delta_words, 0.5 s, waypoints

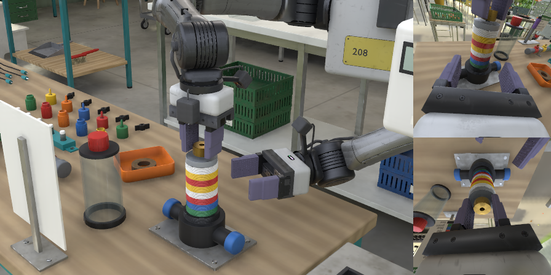R -8 396 841, 0 100 0, 83 0 -56, 36. L 72 474 868, -95 0 -33, -33 0 95, 74. Base. Camera 582, 0 41 91, 100 0 0

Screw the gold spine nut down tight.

R right 0 ccw 63 L right 0 tipaway 0 B500500500
